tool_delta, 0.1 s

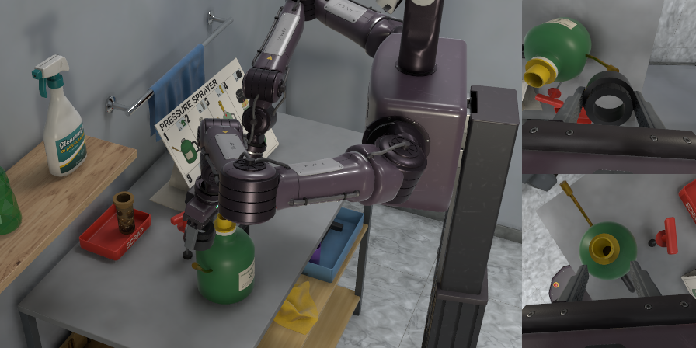R -54 1193 1503, -28 93 -25, -61 4 79, 59. L -125 1165 1351, -21 97 11, -48 0 -88, 66. Base. Camera 2220, 0 60 80, 100 -1 0

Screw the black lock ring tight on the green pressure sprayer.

R469517504508510490498 L488453499500510500490 B500500500
